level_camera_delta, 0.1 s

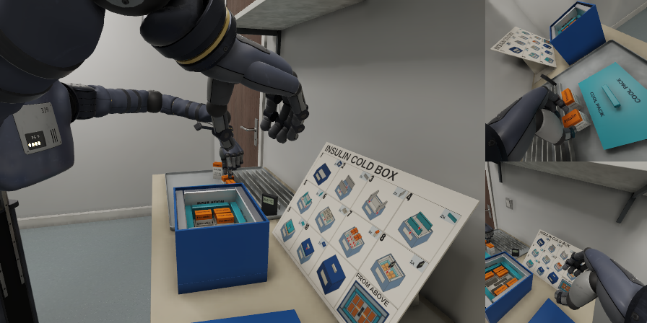R 9 65 363, 2 88 47, 85 -26 46, 44, tips 15 17 124, 21 76 125, 4 76 125, -13 76 121, -27 79 109. L -50 350 1065, 0 100 0, -41 0 91, 19, tips 15 -23 124, 15 -70 126, 6 -43 74, -10 -40 66, -21 -39 59. Base. Camera 435, 0 27 96, 100 -2 0

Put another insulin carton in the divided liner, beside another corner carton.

R500500500500500500499t500500499m500499500r500500500l500500500 L500509500500500500499t500499500i500500500m500500500r500500501l500500500 B500500500
